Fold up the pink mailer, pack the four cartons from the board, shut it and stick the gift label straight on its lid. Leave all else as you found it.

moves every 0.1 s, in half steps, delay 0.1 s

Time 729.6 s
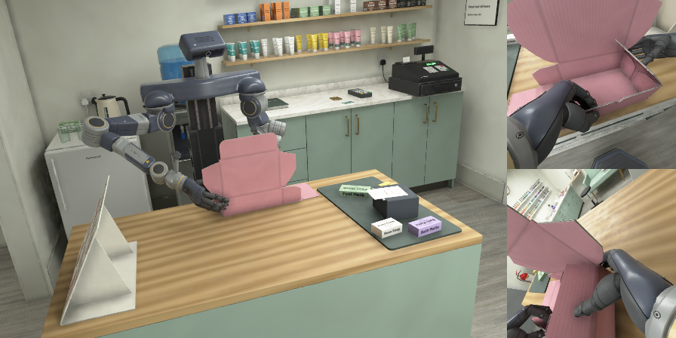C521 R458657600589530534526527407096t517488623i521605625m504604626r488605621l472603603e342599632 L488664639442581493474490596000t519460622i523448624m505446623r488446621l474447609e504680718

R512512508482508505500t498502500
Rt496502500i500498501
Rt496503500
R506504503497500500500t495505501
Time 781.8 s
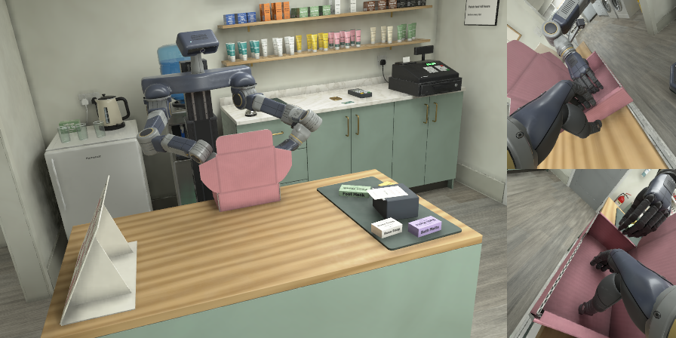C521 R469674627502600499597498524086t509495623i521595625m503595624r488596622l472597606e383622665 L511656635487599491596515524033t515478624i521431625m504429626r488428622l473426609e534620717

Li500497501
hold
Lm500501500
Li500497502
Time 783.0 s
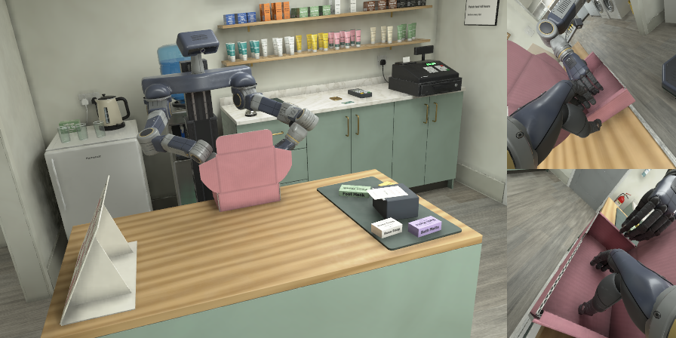C521 R469674627502600499597498524086t510495623i521595625m503595624r488596622l472597606e383622665 L508654632493600496598507518032t515477624i521429626m504429625r488428622l473427609e529616711

R496452507t504514502i500494501m501495501r500492500l500494503e496472496 L484522488505510488500t500498500i500502500m500501500r500504500l500503500
R499418510t502527500i499486501m501490500e497456492 L493530499t501486497i500507498m500504499l500503500
R494404516t503541496i499479500m500487499r500494500e491450492 L497536506t500500501i500502501m500502501r500503500l500503500
R487402518t500498499i500498499m500496500r500496500l500497501 L499540507500500500500t500499501i500502501m500504501r500503500l500503500
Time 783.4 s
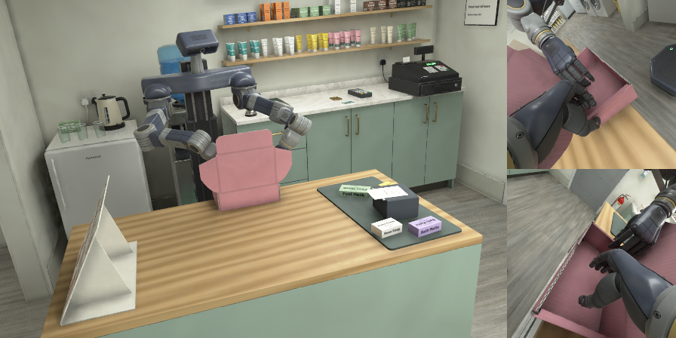C521 R468662628501600500597499524057t515515625i521586626m504589625r488589622l472591608e381617664 L506660629500600500599500511021t516469623i521435624m504432625r488432622l473430609e520613704

R481418515500508497500t499493500i501497499m500492500r500489500l501490501 L499532504t499506502i500502501m500504501r500505500l500505500
R474446511500520494500t499493501i501494500m500488501r500488500l501487501 L496516502i500506500m500506500r500505500l500505500
R467466510500530492500t500502500i500490500m500488500r500488500l500488500 Li500507500m500506500r500505500l500505500
R460474512500534492500i500495500m500495500r500495500l500493499e426496511 Lt500501500i500506500m500506500r500505500l500505500
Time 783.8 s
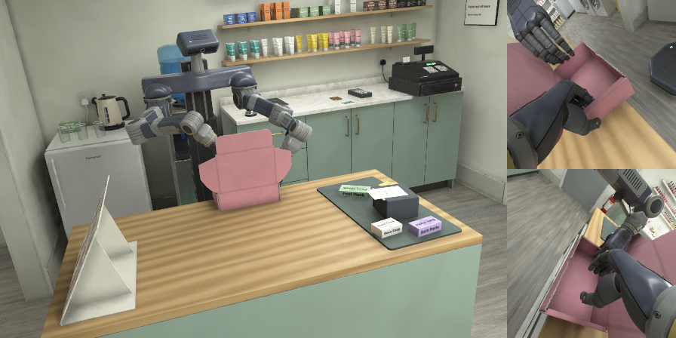C521 R464646631504600499599497514044t515518625i521576626m504577626r488578622l473580610e373610663 L506665629500600500599500511021t515474625i521439626m504437626r488437622l472435609e519616704

R458478513500534492500t500502499i500497499m500498499r500495500e428492514 Li500507500m500506500r500505500l500505500
R458480513500534492500t501512498i500493499m500497499l500498500e429496519 Li500507499m500506499r500506500l500505500
R458480513498534490500t500502500i500499500m500498500e432492522 Li500506499m500506499r500506500l500505500
R457480512498534490500t500506499i500496500m500498500 Li500502500m500506500r500506500l500505500
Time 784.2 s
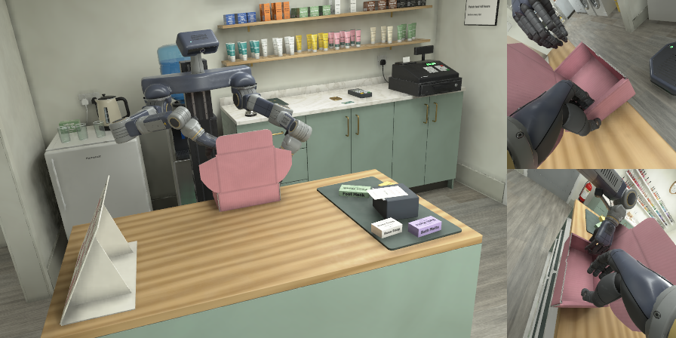C521 R455641633510599496599490488031t516525624i521569625m504572625r488572622l473574609e357608666 L505665629500600500599500511013t515474625i521446626m504445625r488444622l472441609e519616704

R455480514500532492500t499496501i500503501m500500501 Lt501487497i499505498m500502499r500507500l500507500
R457480515500532492500i500502500 Lt502473491i499513494m500505497r500503500
R458480513500534492500 Lt504461483i498521490m501508495r500504499l500504500
R458480513500534492500t500498500e455476529 Lt505462481i498524488m501509495l501503500
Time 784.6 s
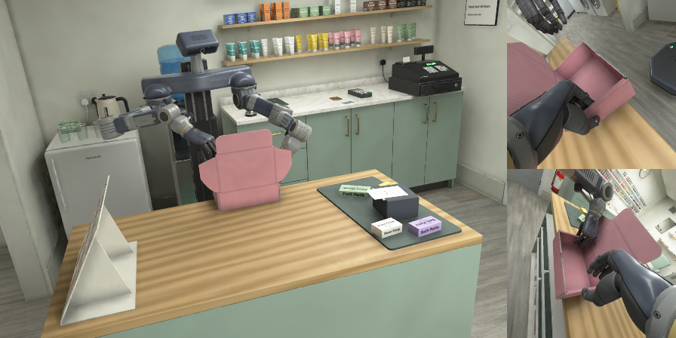C521 R445637635515598492592483464033t515523624i521571626m504572626r488572622l473574609e342605672 L505665629500600500599500511004t515468623i522448625m504449624r488450622l472449609e519616704

R468484512500526494500e464474524 Li497525487r501507497
R485492508500512497500e485492511 Lt504463482i497526487m500510495
Re500502500 Ll500501500
hold
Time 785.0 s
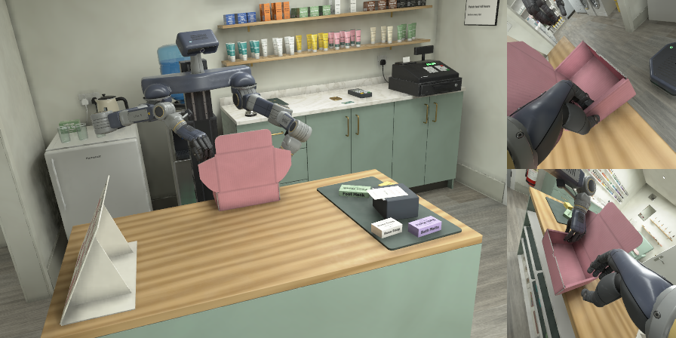C521 R440634637518598489584479450035t515522624i521572625m504572626r488572622l473574609e335601678 L505665630500600500599500511003t516467624i521448626m504449624r487451622l473451609e519616704

hold
hold
L500498506
L500498508
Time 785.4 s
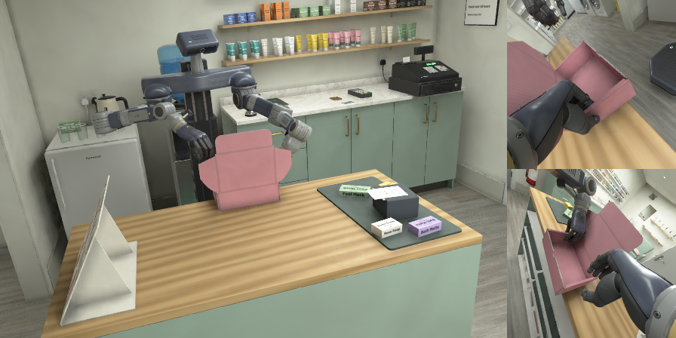C521 R440634637518598489584479450035t515522624i521572625m504572626r488572622l473574609e335601678 L505665630500600500599500511003t515467624i521449626m503450624r487452622l473451609e519615703

hold
hold
L500498503
hold
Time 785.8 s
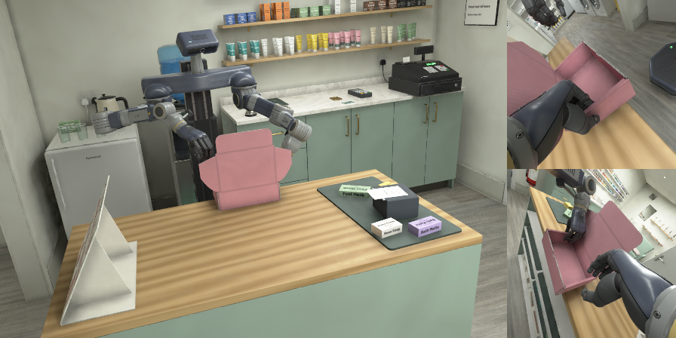C521 R440634637518598489584479450035t515522624i521572625m504572626r488572622l473574609e335601678 L505665630500600500599500511003t516467624i521449626m503450624r488452622l473451609e520616704

L499496504
L499482504
L499466504
L499460504
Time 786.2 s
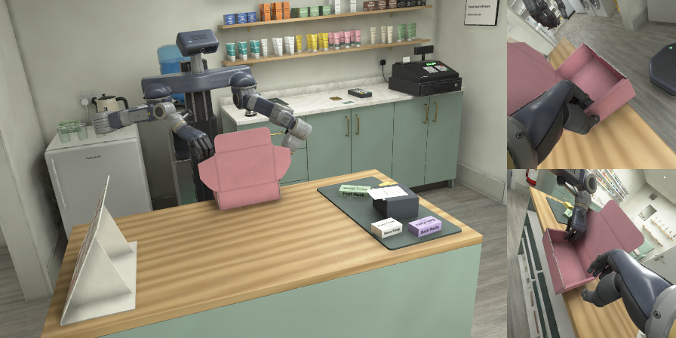C521 R440634637518598489584479450035t515522624i521572625m504572626r488572622l473574609e335601678 L506663630500600500599500511003t516467624i521449626m503450624r488452622l473451609e520615704

L499462504t503462481i497526486
L500476503
hold
L499498504
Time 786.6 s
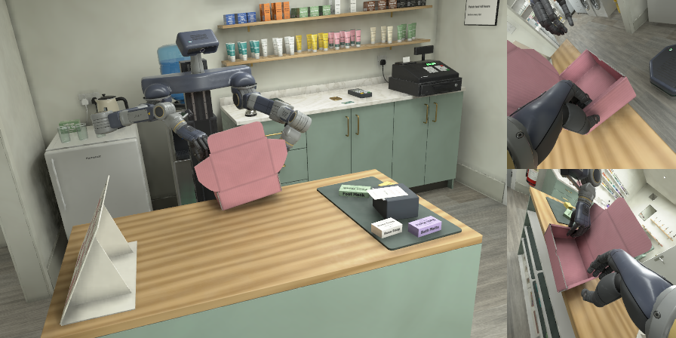C521 R440634637518598489584479450035t515522624i521572625m504572626r488572622l473574609e335601678 L506657630500600500599500511003t516467624i521448626m503450624r487452622l473451609e521612704

hold
hold
hold
Lt503463482i497528485m502510494 B501504497
B502511492
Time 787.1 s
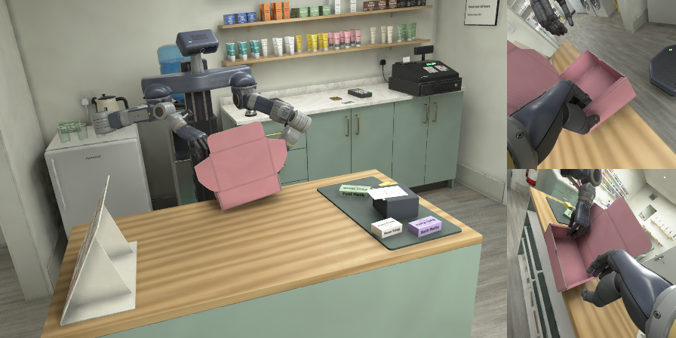C521 R440634637518598489584479450035t515522624i521572625m504572626r488572622l473574609e335601678 L506656630500600500599500511003t516467624i521448626m503450624r487452622l473451609e521612704

B504520487
B507528482
B509535476
B510541471
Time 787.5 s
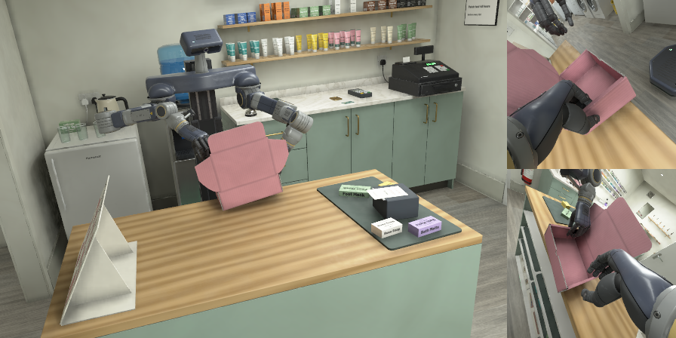C521 R443634637518598489582479447035t515522624i521572625m504572626r488572622l473574609e340601681 L508656628501600500600499508003t516467624i521448626m502450624r487452622l473451609e526612701

B512547468
B513552464
B515557460
Lt502463482m503511494 B516561458
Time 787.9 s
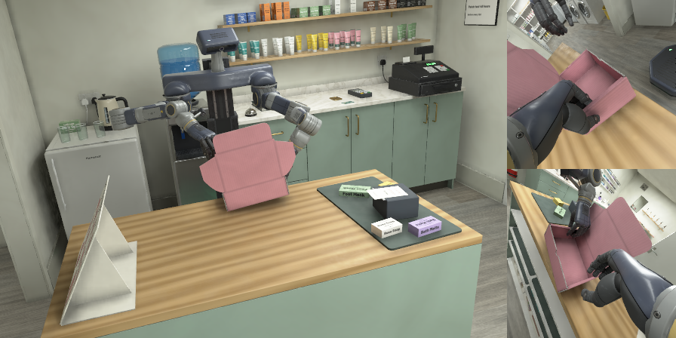C521 R450634635516598487577479439035t515522624i521572625m504572626r488572622l473574609e352601690 L514656620500600500600500498003t516467624i521448626m502450624r487452622l473451609e540612691

B517564456
B517566454
B518568453
B518568454
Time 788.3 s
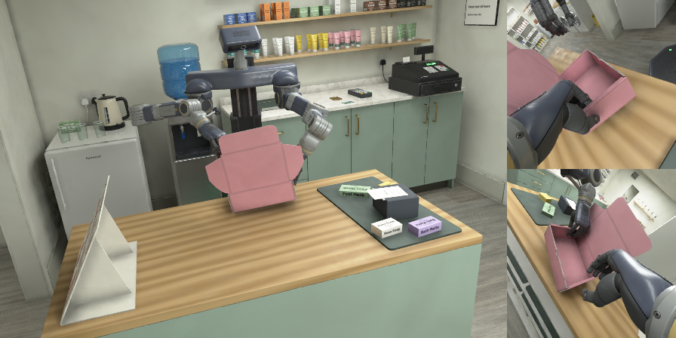C521 R461634633514598485568479429035t515522624i521572625m504572626r488572622l473574609e370601701 L522657609500600500599500484003t516467624i521448626m503450624r487452622l473451609e556612676

B517566454
B517564455
B516562457
Lt501464482i497528484 B515558460
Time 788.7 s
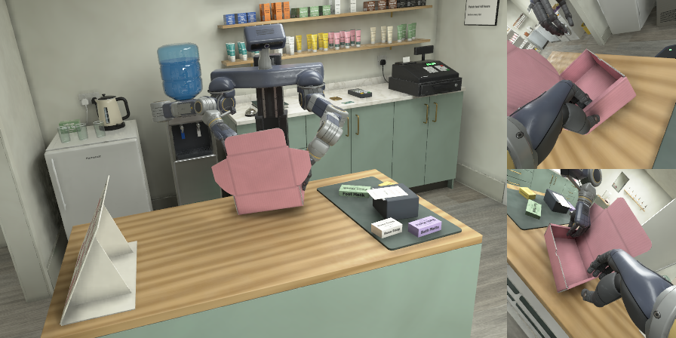C521 R472634629512598483557479420035t515522624i521572625m504572626r488572622l473574609e391601709 L529657596500600500595500470003t516467624i521448626m503450624r487452622l473451609e572612658

B514554463
B512549466
B510543470
B509536475
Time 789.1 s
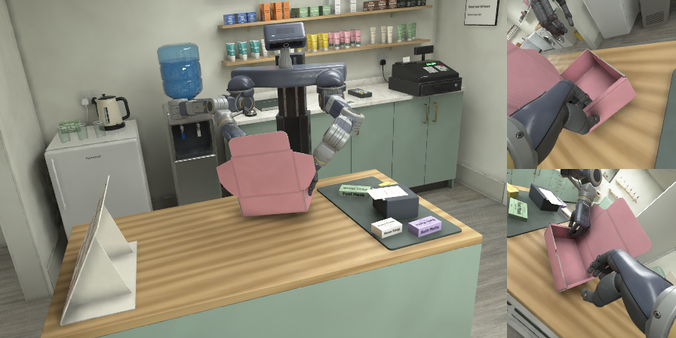C521 R480634624510598482547479414035t515522624i521572625m504572626r488572622l473574609e409601713 L533657585500600500591500459003t515467624i521448626m503450624r487452622l473451609e583612641

B507529480
B505521485
B503513491
B502506496
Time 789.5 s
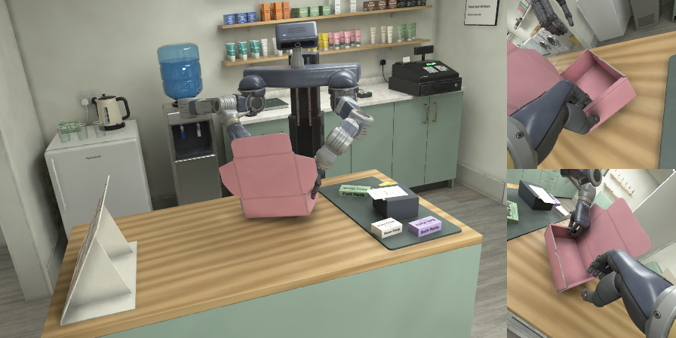C521 R484634621508598481542480411035t515522624i521572625m504572626r488572622l473574609e419601714 L534657579500600500589500454003t515467624i521448626m503450624r487452622l472451609e588612632

hold
hold
hold
hold
